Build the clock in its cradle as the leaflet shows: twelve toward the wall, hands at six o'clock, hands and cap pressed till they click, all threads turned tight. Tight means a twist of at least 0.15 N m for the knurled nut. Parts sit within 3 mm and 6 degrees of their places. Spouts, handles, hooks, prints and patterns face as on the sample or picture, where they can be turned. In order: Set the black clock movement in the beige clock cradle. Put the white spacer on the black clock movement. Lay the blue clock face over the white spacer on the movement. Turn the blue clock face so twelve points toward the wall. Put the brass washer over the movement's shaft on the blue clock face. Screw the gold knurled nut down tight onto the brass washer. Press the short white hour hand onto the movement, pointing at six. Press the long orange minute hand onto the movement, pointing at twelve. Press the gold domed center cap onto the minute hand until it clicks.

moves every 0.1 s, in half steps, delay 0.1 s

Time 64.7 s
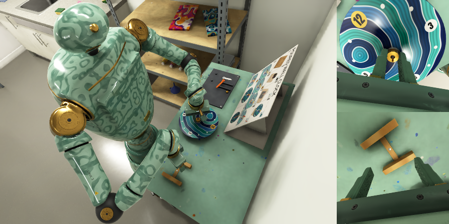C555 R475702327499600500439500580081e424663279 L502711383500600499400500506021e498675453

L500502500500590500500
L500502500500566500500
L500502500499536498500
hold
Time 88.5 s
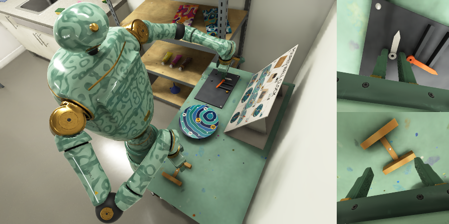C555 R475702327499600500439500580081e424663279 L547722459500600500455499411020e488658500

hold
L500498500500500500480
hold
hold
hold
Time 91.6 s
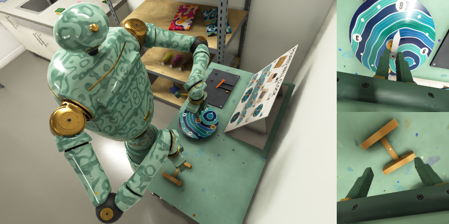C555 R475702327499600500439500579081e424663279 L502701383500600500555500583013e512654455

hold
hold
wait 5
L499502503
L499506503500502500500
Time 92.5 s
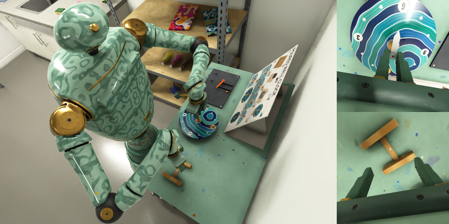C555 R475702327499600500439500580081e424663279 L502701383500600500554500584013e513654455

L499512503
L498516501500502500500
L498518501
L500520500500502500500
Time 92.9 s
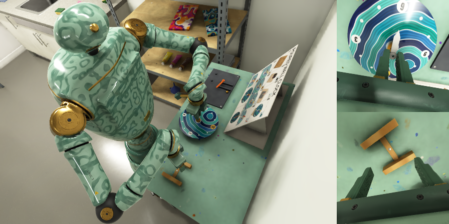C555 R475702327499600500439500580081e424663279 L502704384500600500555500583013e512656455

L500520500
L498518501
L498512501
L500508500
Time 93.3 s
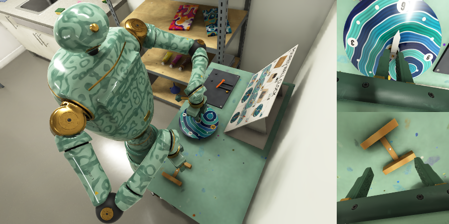C555 R475702327499600500439500580081e424663279 L502708384500600500556500583013e510659456

hold
hold
hold
L499504503
L499510503
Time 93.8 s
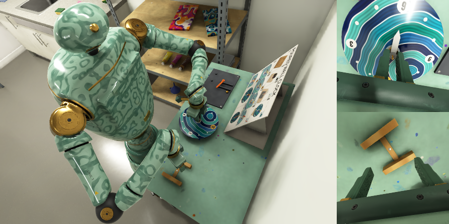C555 R475702327499600500439500580081e424663279 L502709384500600500556500583013e510659456

L498516501
L501522502
L501526502
L501530502
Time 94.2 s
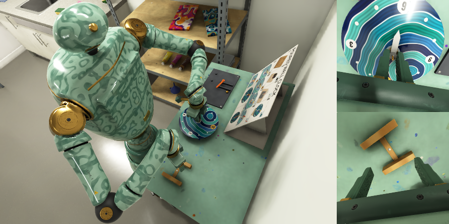C555 R474701327499600499439500579081e424663279 L502710384500600499556500583013e509660456

L501532502
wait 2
L501524502
L501514502
L501506502
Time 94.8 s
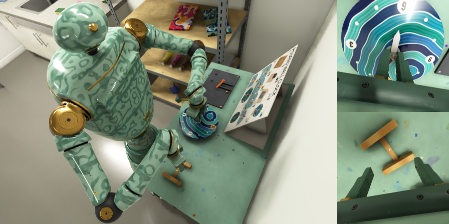C555 R474702327499600500439500580081e424663279 L502710384500600500556500583013e509660456

L501498502e496506502
L501494502e496504502
L500492500e500496500
hold
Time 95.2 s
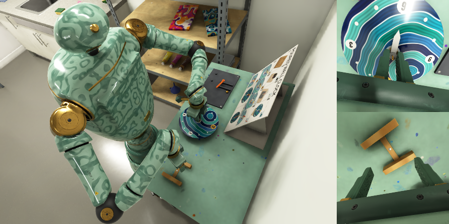C555 R475702327499600500439500580081e424663279 L502709384500600500556500583013e509660456

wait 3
L498498501
L498500501
L498502501
hold
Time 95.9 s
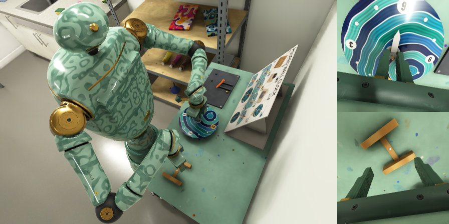C555 R475702327499600500439500580081e424663279 L502709384500600500556500583013e509660456

L500500500500500500511
hold
hold
hold
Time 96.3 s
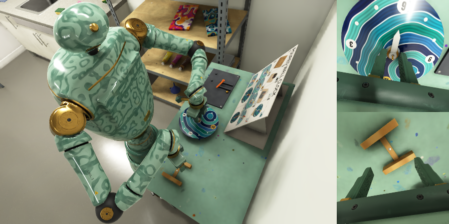C555 R475702327499600500439500580081e424663279 L502709384500600500556500583024e509660456

L498498501
L498490501
L501480502500502500500
L508470514500510500500
L517466530500522500500
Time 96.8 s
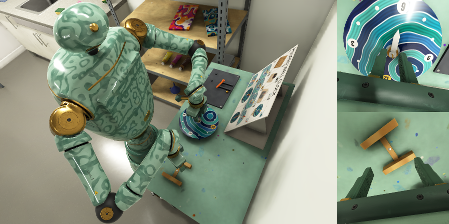C555 R475702327499600500439500580081e424663279 L502707384500600500556500583024e510659456

L533478553500540500500
L547494576500556500504e484500576
L554502590500566500500e473504587
L557508596502572499500e469500587
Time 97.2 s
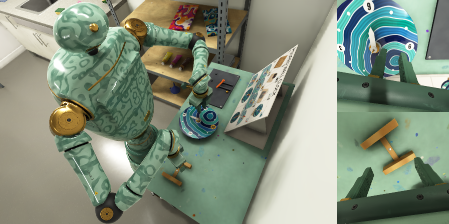C555 R475702327499600500439500580081e424663279 L509702395500600499578501563028e509656467

L556510594502572499500e466496579
L559510595502572499500e465492573
L559510595501572497500e465490567
L559514597501574497500
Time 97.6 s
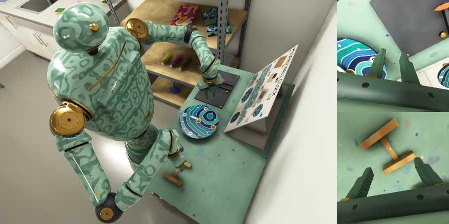C555 R475702327499600500439500580081e424663279 L522704416499600500599501513028e502655485

L559514595502574499500
L558514593502572499500
L554514588500568500500
L549512582500564500500
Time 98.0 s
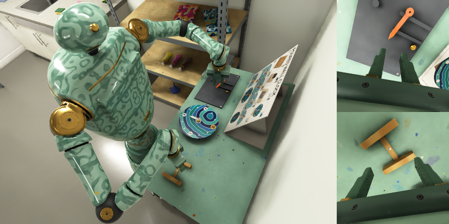C555 R475702327499600500439500580081e424663279 L536708437500600500591500459028e495652497

L536510561501548497500
L522506537501530497500
L509502516
L502500504500504500500
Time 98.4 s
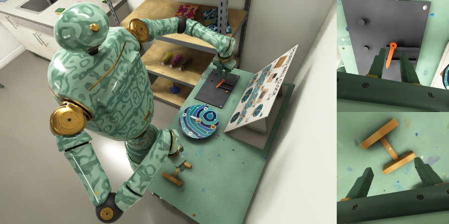C555 R475702327499600500439500580081e424663279 L544710451500600499571500429028e492650501

hold
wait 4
L499498498
hold
hold
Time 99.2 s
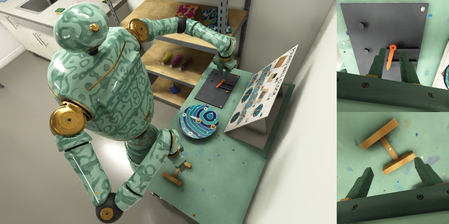C555 R475702327499600500439500580081e424663279 L544710451500600499569500428028e492650501

hold
L498506501
L500512500
L500522500500498500500
L501530502
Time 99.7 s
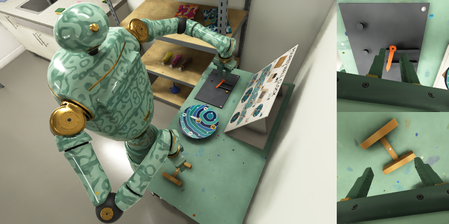C555 R475702327499600500439500580081e424663279 L545712451500600499570500428028e492650501

L501530502
L500524500
L498516501
L498508501
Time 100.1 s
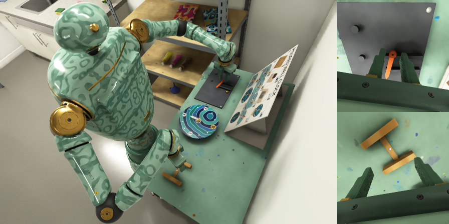C555 R475702327499600500439500580081e424663279 L545718451500600499570500429028e492653500

hold
L499500498
hold
hold
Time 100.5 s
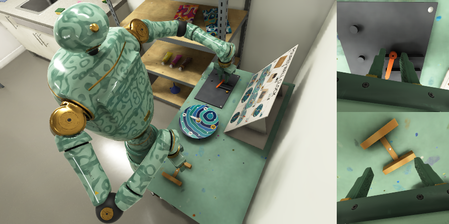C555 R475702327499600500439500580081e424663279 L544719451500600499570500429028e491654500

L500500500500500500471
hold
L498498501
hold
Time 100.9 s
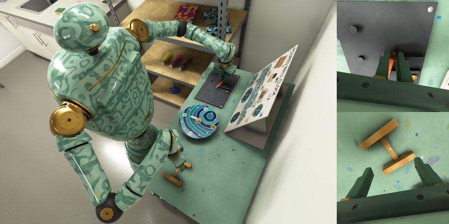C555 R475702327499600500439500580081e424663279 L544719451500600499570500429014e491654499

hold
L500500500
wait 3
L498490501
L497480499500498500500
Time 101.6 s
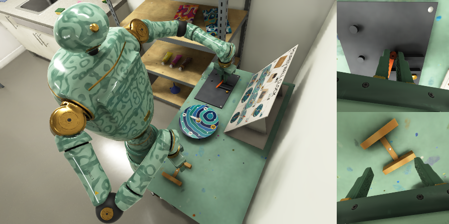C555 R475702327499600500439500580081e424663279 L544719451500600499570500429014e491654500

L494470492500492500500
L486462477500482500500
L469464452500464500500
L455470428500446500500
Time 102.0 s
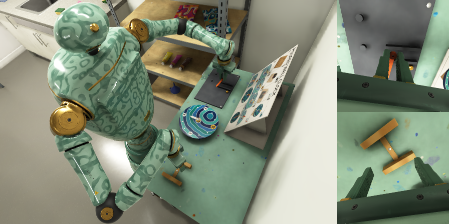C555 R475702327499600500439500580081e424663279 L542712447500600500577499437014e492651500

L447476414501434502500
L441478405499428503500
L439480404498426501500e528520452
L438482402498424501500
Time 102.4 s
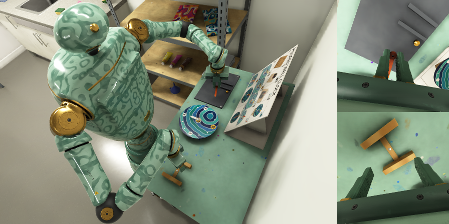C555 R475702327499600500439500580081e424663279 L530707428500600500598500482014e497653494

L441484403498426501500
L441486403498426501500
L439490404499426503500
L438490402499426503500
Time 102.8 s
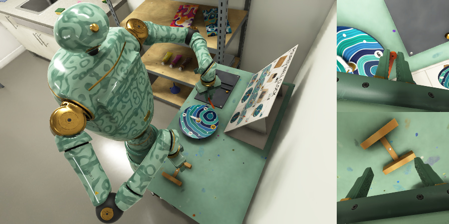C555 R475702327499600499439500580081e424663279 L516703406500600500592500538014e505656480

L442490407498428501500e528502411
L448490416498434501500e521500414
L461494438500452500500e512496434
L475496461498468501500
